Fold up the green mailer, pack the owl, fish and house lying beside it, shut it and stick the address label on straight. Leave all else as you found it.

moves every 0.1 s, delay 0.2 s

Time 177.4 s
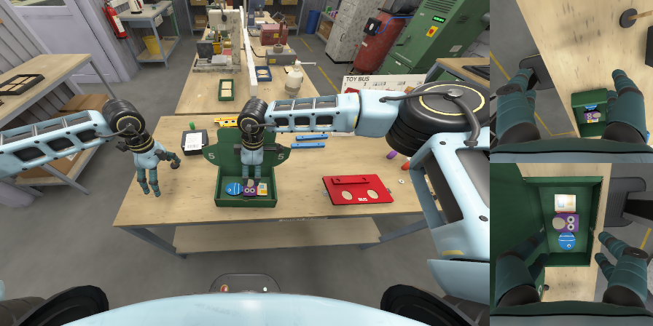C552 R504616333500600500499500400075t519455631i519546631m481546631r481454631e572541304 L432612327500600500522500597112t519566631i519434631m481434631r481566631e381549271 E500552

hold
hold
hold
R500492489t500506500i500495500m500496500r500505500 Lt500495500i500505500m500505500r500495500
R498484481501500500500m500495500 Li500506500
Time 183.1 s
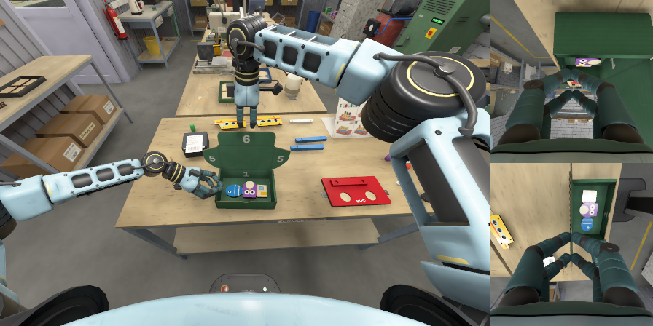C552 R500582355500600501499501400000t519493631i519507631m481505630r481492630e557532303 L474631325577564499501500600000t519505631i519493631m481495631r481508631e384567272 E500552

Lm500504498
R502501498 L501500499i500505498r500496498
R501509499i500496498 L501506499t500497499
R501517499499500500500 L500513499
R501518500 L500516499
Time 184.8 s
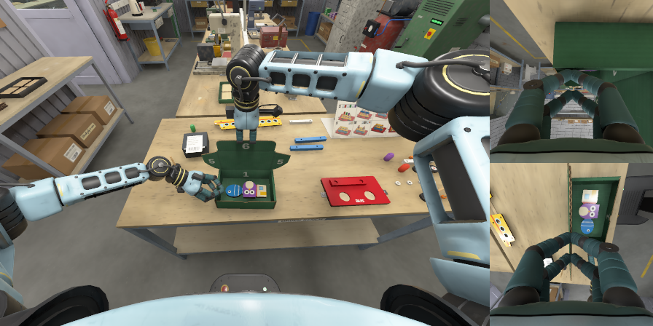C552 R500590347500599516499516401000t519495630i519505630m481504630r481494630e567531303 L474637326577564499501500600000t518504630i519495630m481497630r481506630e385570275 E500552

R500529486m500492497r500508497
R500530486500500499500e502504501 Lt500473482i500537470
R500529487
R500529490500500500500t500503499i500496498
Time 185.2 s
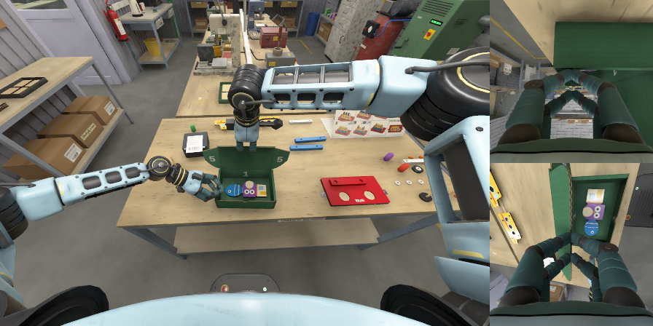C552 R500597342500597526499526403000t519496629i519503630m481502630r481496630e571531303 L474637326577564499501500600000t518504630i519495630m481497630r481506630e385570275 E500552

R500530493
R501527498
R500522501t500504499i500493497r500508497
R500514502t500505498i500491496m500489494r500509496
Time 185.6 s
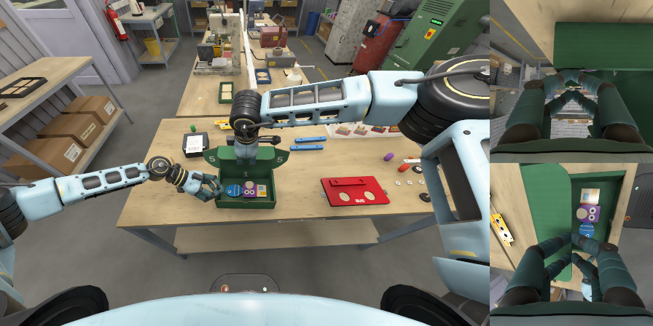C552 R500606339500597526499526403000t519495630i519505630m481505631r481495630e571534303 L474638326577564499501500600000t518504630i519495630m481497630r481506630e385570275 E500552

R500505501t500506497i500489495m500487493r500511495
R500489497t500507497i500488494m500485493r500512495
R500473494t500508496i500487493m500484492r500514493
R500463497t500509496i500485492m500483491r500515493
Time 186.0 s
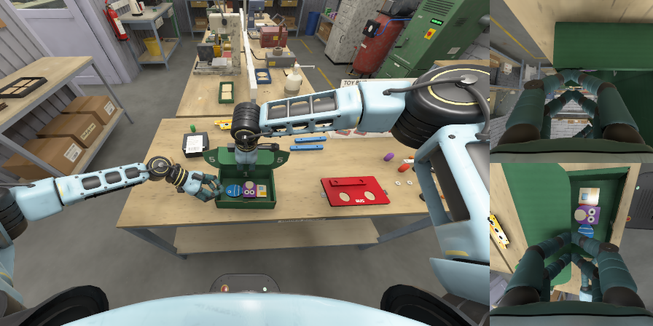C552 R500611339500597526499526403000t519495630i519506631m481505632r481494630e570535304 L474638325577564499501500600000t518504630i519495630m481497630r481506630e385570275 E500552

R500462503i500484492m500482490r500516492
R500473505t500510495i500483491m500481489r500517491
Rt500511494i500482490m500480488r500518490
Rt500512494i500481489m500479487r500519489
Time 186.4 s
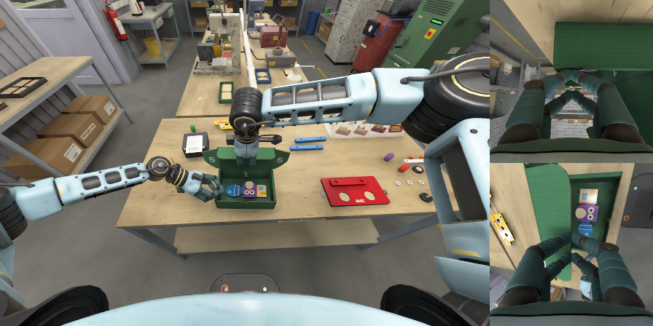C552 R500599338500597526499526403000t519495630i519506631m481505632r481495630e572530302 L474638325577564499501500600000t518504630i519495630m481497630r481506630e385570275 E500552

R500499500t500512494i500480489m500478487r500520489
Rt500513494i500479488m500477486r500521488
Rt500514493i500478487m500476485r500522487
Rt500515492i500477486m500474484r500524486
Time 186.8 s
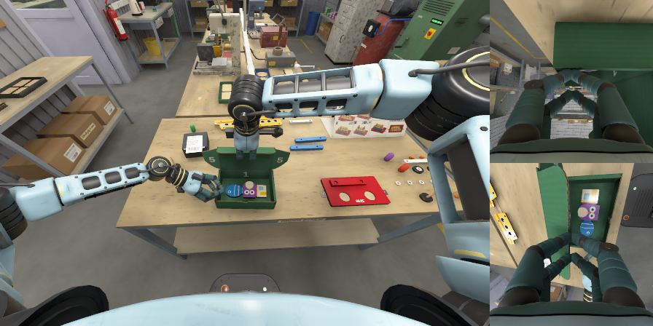C552 R500597339500597526499526403000t519495630i519506631m481505631r481495630e572530302 L474638325577564499501500600000t518504630i519495630m481497630r481506630e385570275 E500552

R500500501t500511494i500481489m500479487r500519489
R499501502t500508496i500485492m500483491r500515492
Rt500502499i500495497m500493496r500505497
Rt500500499i500498499m500496498r500502499
R500500500t500503498i500493496m500491495r500507496
Rt500505498i500491496m500489495r500509496
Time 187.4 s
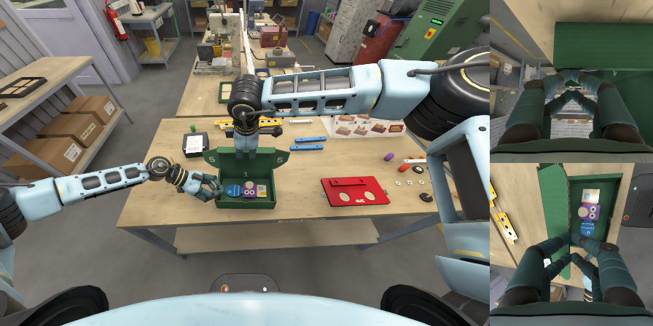C552 R500597339500597526499526403000t519494630i519507631m481506631r481494630e571530302 L474638325577564499501500600000t518504630i519495630m481497630r481506630e385570275 E500552

Rt500506498i500490495m500487494r500511495
R505495501500500501500t500504498i500492496m500490495r500508496 L496496501t501477485i500534474m500533474r500467475
R513486501499500503500t500495500i500503499m500502498r500498499 L489481501t501493494i500516490m500514490r500485490
R528479502498499506500t500485501i500514501m500514500r500486501 L477463504t500513500i500490500m500489500r500509500
R546477500496498510500t500483501i500518501m500518500r500483501 L463450506t500519501i500481501m500479501r500518501
R562483500495498514500t500487501m500516501r500485501e569510471 L458447514501500503500t500517502
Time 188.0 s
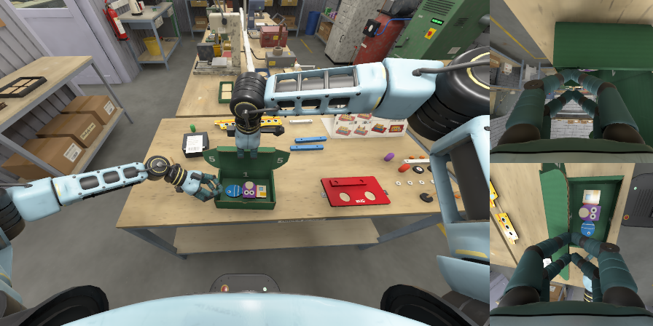C552 R502594339498597525499525403000t519492630i519507630m481507631r481492630e577529299 L472634325576564499501500600000t519506630i519495630m481496630r481507630e383567271 E500552

R571492504493497518500e572519464 L463448528501500508500t500510501
R572504513492497520500m500504500 L477452545502500514500
R568515525492497522500 L491456559503500519500e523478541
R559526531492497522500 L501462560503500519500
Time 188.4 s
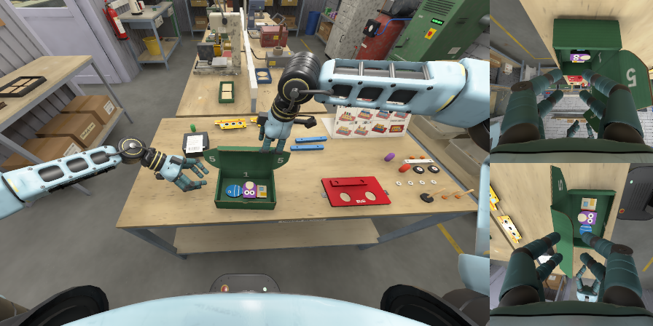C552 R522588341480596519498519402031t519476631i519524631m481523631r481477631e601534289 L458616332573568501500499600030t519524631i519477631m481477631r481523631e381559270 E500552

R547532532492497522500 L504470550503500517500
R532532524494497519500 L503480532502499511500
R515527515496498514500 L501489515502499506500
R504518506498499508500
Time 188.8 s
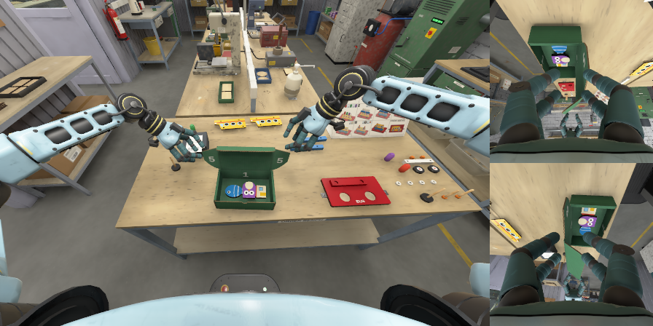C552 R539596349458590509498509400032t519476631i519524631m481524631r481476631e609544282 L457606349559581502501497600032t519524631i519476631m481476631r481524631e387554280 E500552

hold
R498503499500500501500 L499500498500500500500
L500500499
hold
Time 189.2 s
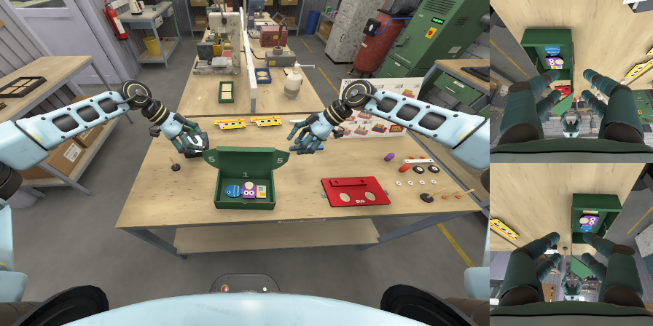C552 R543603353446584504499504400032t519476631i519524631m481524631r481476631e609550283 L457603353555584504500495600032t519524631i519476631m481476631r481524631e390553284 E500552

hold
R500499499
hold
L499500498
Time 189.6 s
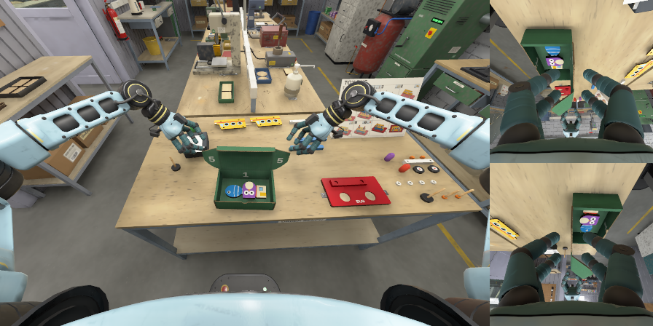C552 R543604353446584504499504400032t519476631i519524631m481524631r481476631e609550283 L457603353555584503501496600032t519524631i519476631m481476631r481524631e390553284 E500552

hold
L499500499
hold
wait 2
R494509500499499500500t500505500i500495500m500495500r500505500 L506509502499501500500t500495500i500505500m500505500r500495500
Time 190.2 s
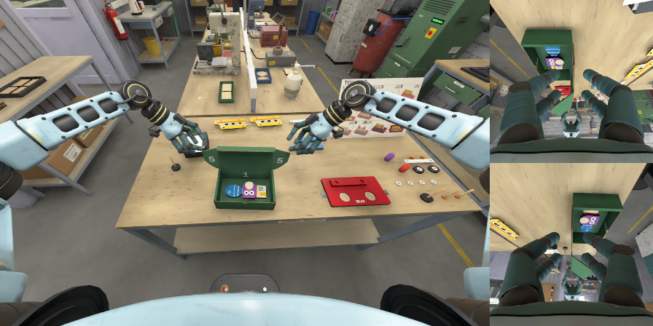C552 R543603353446584504499504400032t519476631i519524631m481524631r481476631e609550283 L457603353555584503501496600032t519524631i519476631m481476631r481524631e390553284 E500552

R487519501497499500500 L512518504497503500500
R482527501497499500500t500505500i500495500m500495500r500505500 L518527505t500495500i500505500m500505500r500495500
R481529501498499500500t500505500i500495500m500495500r500505500 L519529504t500495500i500505500m500505500r500495500
R484524500t500505500i500495500m500495500r500505500 L516525501t500495500i500505500m500505500r500495500
R488517498t500505500i500495500m500495500r500505500 L512517498500500500500t500495500i500505500m500505500r500495500
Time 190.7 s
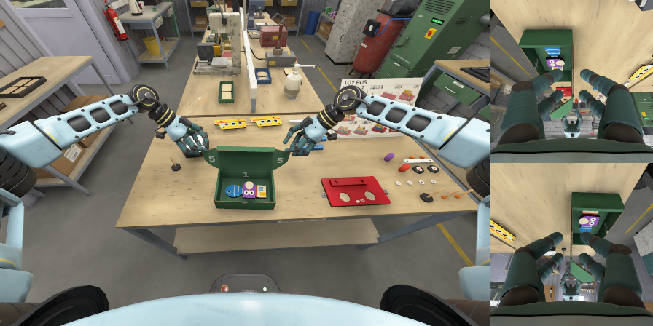C552 R540609354445584501500502400023t519481631i519520631m481520631r481480631e606552286 L460608355555584500503498600023t519520631i519480631m481480631r481520631e394555287 E500552

R493508497t500505500i500495500m500495500r500505500 L506509497t500495500i500505500m500505500r500495500
Rt500505500i500495500m500495500r500505500 Lt500495500i500505500m500505500r500495500
R500501499t500505500i500495500m500495500r500505500 Lt500495500i500505500m500505500r500495500
Rt500505500i500495500m500495500r500505500 Lt500495500i500505500m500505500r500495500
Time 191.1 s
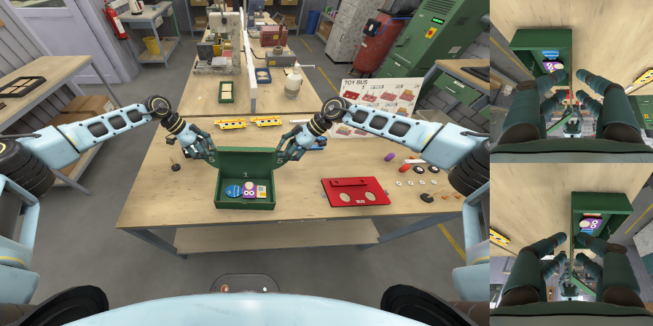C552 R535616354445584500501501400011t519487631i519515631m481514631r481485631e604554288 L465616355555584499503499600012t519514631i519486631m481485631r481515631e397558289 E500552

Rt500505500i500495500m500495500r500505500 Lt500495500i500505500m500505500r500495500
Rt500505500i500495500m500495500r500505500 Lt500495500i500505500m500505500r500495500
Rt500500499i500500499m500499500r500505500 Lt500500499i500501500m500505500r500499500
Rt500510494i500484491m500484491r500515492 Lt500490494i500516491m500515492r500485492
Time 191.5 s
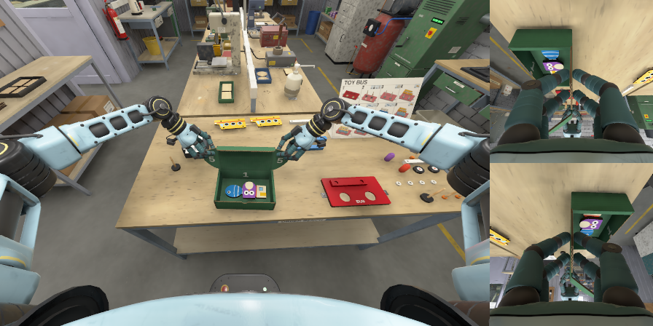C552 R535616354446584500501501400000t519493632i519509631m481509632r481492631e603555288 L465616355555584499503499600000t519508632i519491632m481491631r481509631e397558289 E500552

Rt500520488i500469480m500470480r500529481 Lt500479487i500531479m500529480r500470480
Rt500527482i500461469m500461468r500537469 Lt500473482i500539469m500537469r500462469
Ri500462471m500462470r500536470 Li500537470m500536471r500463470
Rt500525483m500463470 Lm500535471
hold
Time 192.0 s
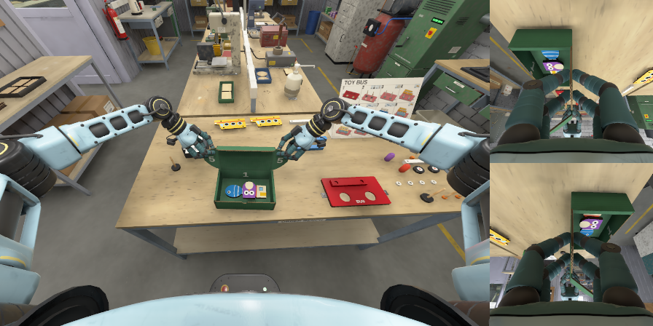C552 R535616354446584501501501400000t519495630i519507630m481507631r481494630e603555288 L465616355555584499503499600000t519506630i519493630m481494630r481507630e397558289 E500552

Rt500523485i500465474m500465473r500533474 Lt500477486i500535474m500533475r500466475
Rt500519489i500470480m500470479r500528480 L500499499t500481489i500530480m500528480r500471480e502511500
Rt500516491i500474484m500474483r500524484 Lt500483491i500526484m500524484r500475484e503523499
Rt500514493i500477487m500477486r500521487 Lt500485493i500523487m500521487r500477487e504532497
Rt500513494i500479488m500479488r500520488 Lt500487494i500521488m500519489r500480489e507537496
Rt500512495i500481490m500480490r500518490 Lt500488495i500519490m500518490r500481490e510537496
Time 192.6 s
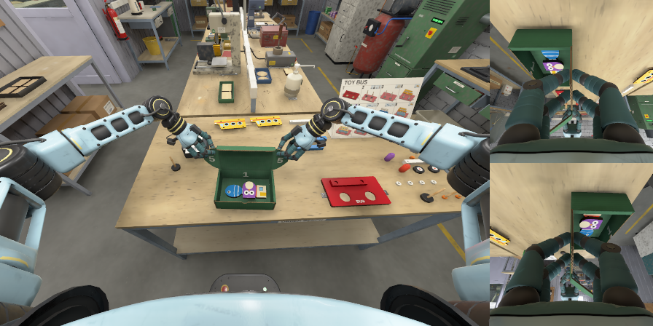C552 R535616354446584501501501400000t519495630i519508630m481507631r481494630e603554288 L465616355555584499504499600000t519506630i519493631m481494630r481507630e397561289 E500552

Rt500511495i500482491m500482490r500517490 Lt500489495i500518490m500517491r500482491e513537496
Ri500483491m500483491r500516491 Li500517491m500516491r500483491e517536497
Rt500510495i500483492 Lt500489495m500515491e520536497
Li500516492m500515492r500484492e525536497
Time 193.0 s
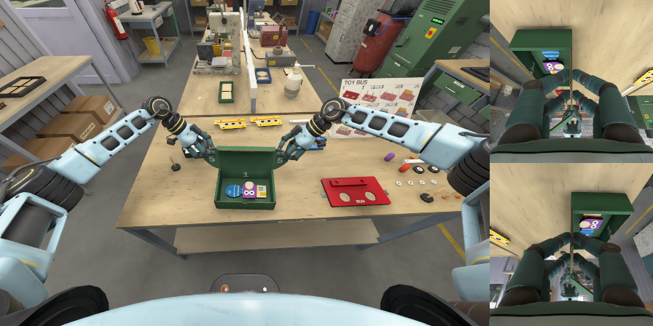C552 R535616354446584501501501400000t519494630i519508631m481507631r481493631e603555288 L465616355555584499504499600000t519506630i519493631m481494631r481507631e401576287 E500552

Ri500484492m500484492r500515492 L500499499t500490496e529535497
Le533533498
Rt500509496 Lm500514492r500485492e530526499
Re499515500
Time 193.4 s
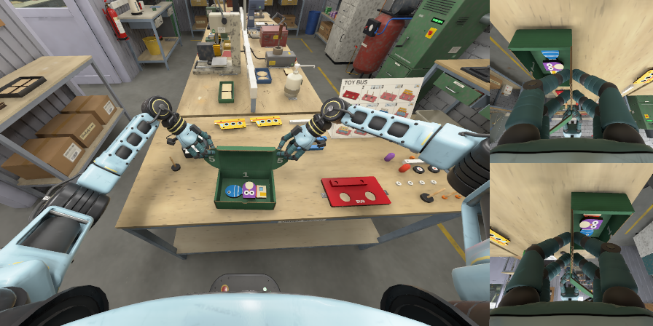C552 R535616354446584501501501400000t519494630i519508631m481507631r481493631e603555289 L465616355555584499503499600000t519507631i519493631m481493630r481507631e410589285 E500552

Re499527498 L500499499
R499499498e498537496
Re495539496
Re492539496
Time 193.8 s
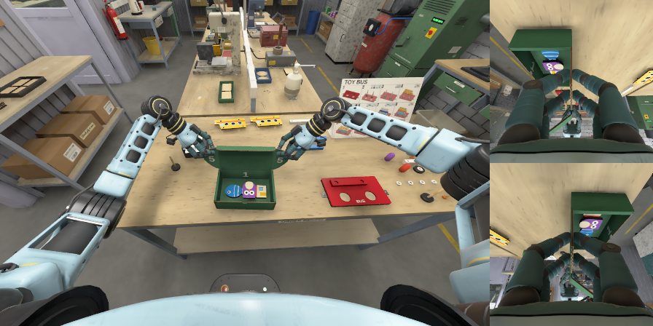C552 R535616354446584500501501400000t519494630i519508631m481507631r481493631e603558288 L465616355555584499503499600000t519506631i519493631m481493630r481507630e414592285 E500552

Re489538496
Re485538496
Re481539497
R500499499e477539497
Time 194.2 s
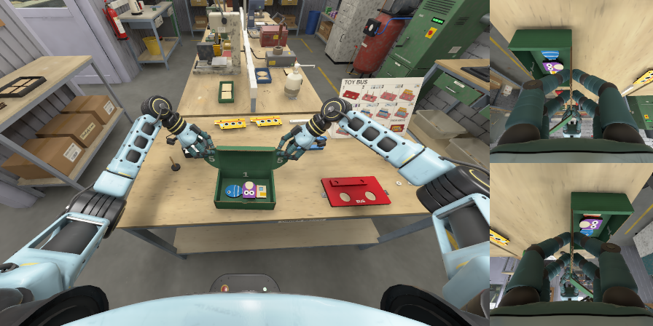C552 R535616354446584500501501400000t519494630i519508631m481507631r481493631e601575286 L465616355554584499503499600000t519506631i519493631m481493630r481507630e414592285 E500552

Re473538497
Re468536498
Re463534498
Re461530499
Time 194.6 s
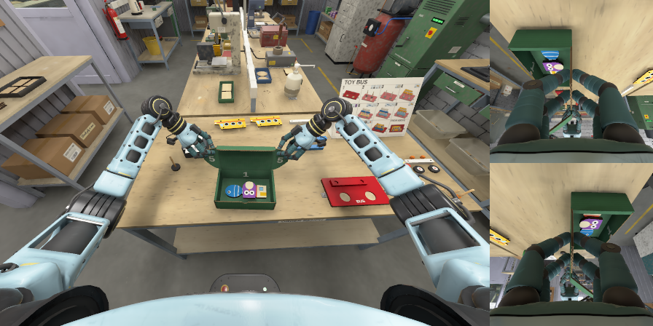C552 R535616354446584500501501400000t519494630i519508631m481507631r481493631e593588284 L465616355554584499503499600000t519506631i519493631m481493630r481507630e414592285 E500552

R499500497500505500500 L499499497501495500500
R499499494501511500500 L499499494501489500500
R499499490501520500500 L500499491501480499500
R499499487501528501500e505520474 L502499487501473499500
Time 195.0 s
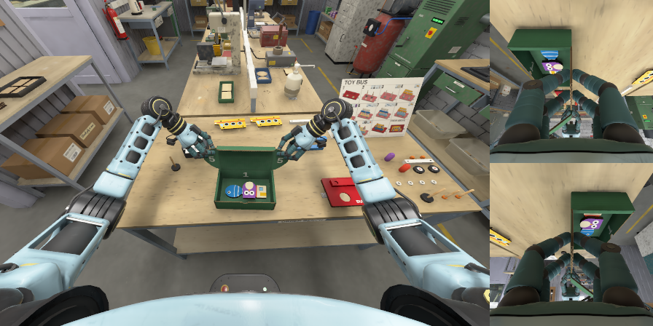C552 R535616353446584502498501400000t519494630i519508631m481507631r481493631e584596283 L465616355554584501501499600000t519506631i519493631m481493630r481507630e414593285 E500552

R497499485499534502500e502522472 L503500485498468498500
R495499485496536504500e498521473 L504500485495465496500
R493500486492536507500i500486493m500484492e493518477 L505500486491465492500i500515492r500487493
R492501487488535511500 L507501487488466489500
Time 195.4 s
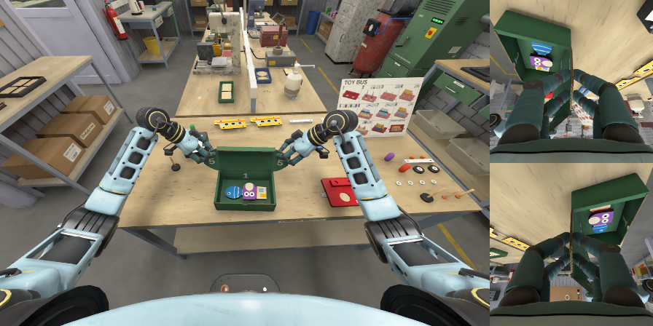C552 R534616350450583523460500408000t519493631i519507630m481507631r481493631e585604273 L465616351551584520464500593000t519507631i519493631m481492630r481506630e409600275 E500552

R490501489487533516500 L509501488487468485500
R489501489489532519500 L510501488487468482500
R489501490491531520500 L510501490490470480500
R488501491494529521500 L511501490493471480500
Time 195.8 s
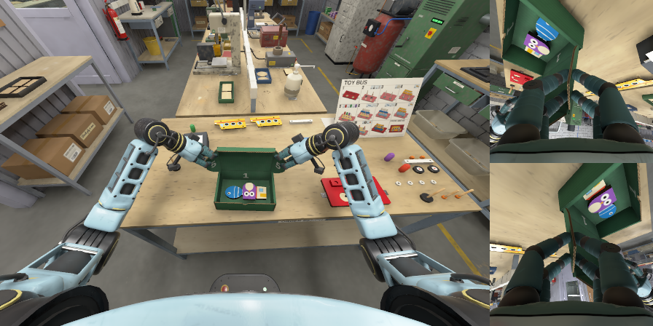C552 R531616346448579532428480433000t519494630i519508631m481508631r481494630e581610265 L468616347553579529432520570000t519506631i519493631m481492631r481506630e411606268 E500552

R488501493496527520500 L510501492496474480500
R489502494499524519500i500484492m500482490r500513493 L510502493498476482500t500491496m500517492r500489495
R490506489508520515500e478516452 L509506489507481485500
R491510481518515510500e480513432 L508510481517484489500
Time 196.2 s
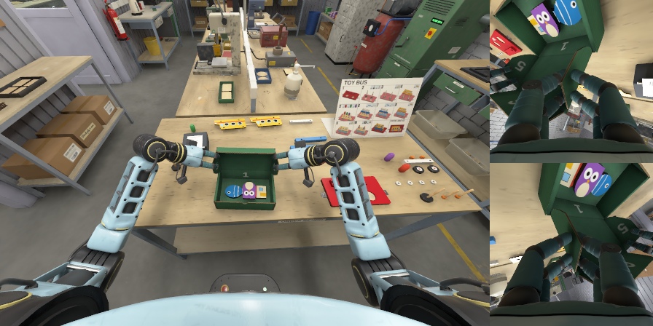C552 R528617344444569546417459462000t518494630i519509631m481509632r481495630e575616254 L471617345558569543420541543000t519506630i519491631m481490631r481505629e415612257 E500552

R493511477522511505500e484508428 L505511477522489493500
R494510479521508503500t500509497i500482491r500511495 L504510478521492495500
R495511483519503502500e491496448 L503510482519497497500e508502450
R497513485519500501500e499492454 L502513485519500498500i500518491m500519490r500491496e502497456
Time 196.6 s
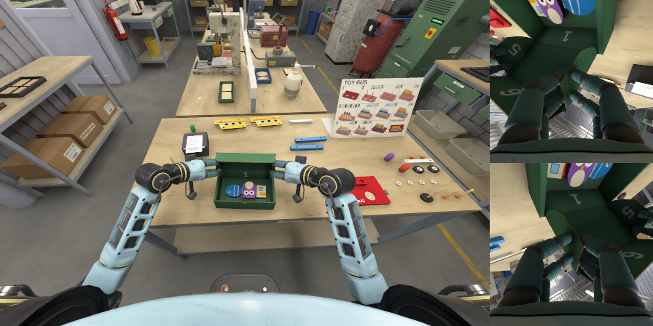C552 R526619339449553568414460467000t518494630i519510632m481510632r481495629e570619233 L473619340555552565417540538000t518507630i519491632m481490632r481505629e418617237 E500552

R498516485521496500500e512488459 L501515485520504499500e491491461
R498517483523495499500e527485466 L501517483522505500500e477485469
R498519483524494499500 L501518483523505500500
R498520484524495499500 L502519484524505500500
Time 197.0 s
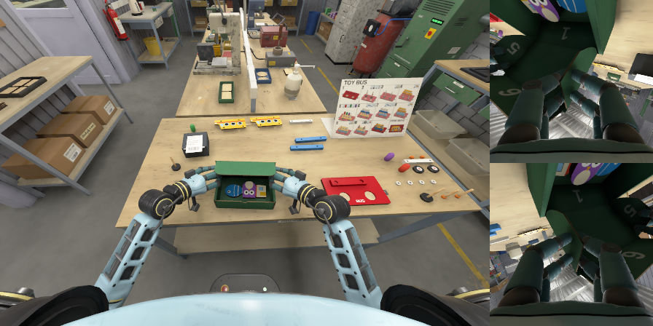C552 R526624334449536578414470458000t518494630i519510632m481510632r481495630e571616217 L473624335556536575417530547000t518507630i519491632m481490632r481506630e416615223 E500552

R497521487523496500500 L503521486524504499500
R497523488523498500500 L502523488523502499500
R498525490522499499500 L499525490522501499500
R500525492520498499500 L499524492520502500500t500491497i500519490m500518490r500488496
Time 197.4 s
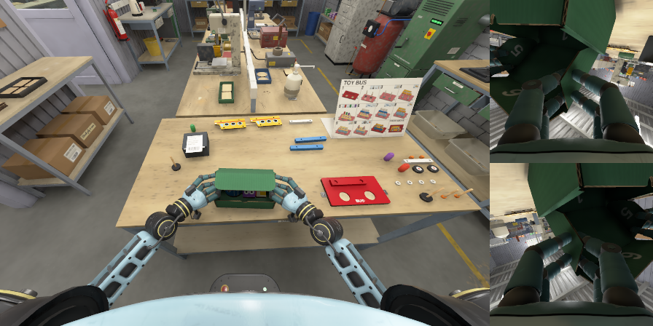C552 R526629330447514584415485449000t518493630i519510632m481509632r481493630e590609217 L473630331557514581418515556000t519507630i519490632m481491631r481507630e401606224 E500552

R500518494515497499500 L500518493515503500500
R500510496 L501509495509503500500
R500499498499497500500t500508497i500482490m500480489r500511495 L501498499499503501500
R500490502490497499500 L501489502490503502500i500519490r500491496
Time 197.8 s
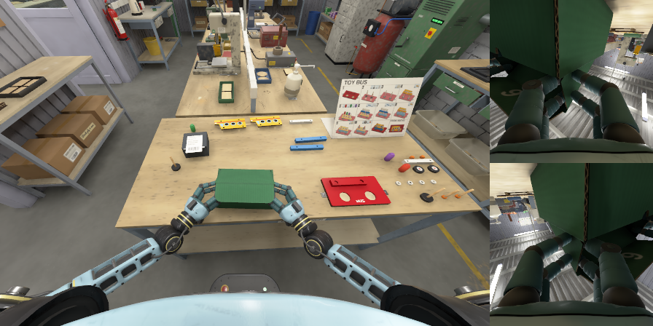C552 R526636327448498585415496448000t518493630i519510632m481509632r481494630e601605228 L472636328557498582418504557000t518507630i519491632m481490632r481506630e394602233 E500552

R498482506483497500500 L502482507482503502500
R496476509479497501500e440525454 L505476509478503501500e539524459
R497474510476497501500e414532459 L504473510476503500500e567537456
R500476510475498501500e418528483 L501475510475502500500e570536475
